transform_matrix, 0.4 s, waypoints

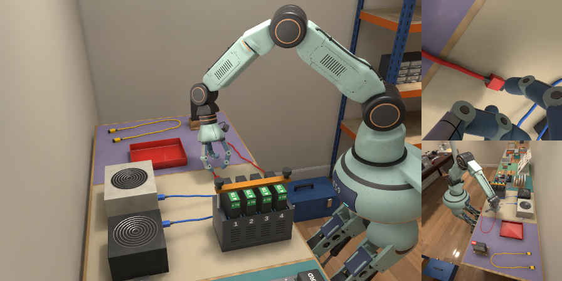R 451 -150 47, -6 36 -93, -17 92 36, 35, tips 0 27 100, 21 13 146, -21 12 147. Base. Camera 688 898 757, -18 -85 -49, -98 22 -2
matrix: -0.984 -0.170 -0.061 0.451 -0.181 0.917 0.357 -0.150 -0.004 0.362 -0.932 0.047; gripper: 0.035; thumb: 0.000 0.027 0.100; index: 0.021 0.013 0.146; middle: -0.021 0.012 0.147
base: 0.000 0.000 0.000

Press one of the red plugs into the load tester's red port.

matrix: -0.993 -0.114 -0.041 0.452 -0.121 0.923 0.364 -0.144 -0.004 0.367 -0.930 0.011; gripper: 0.036; thumb: 0.000 0.029 0.102; middle: -0.022 0.012 0.147
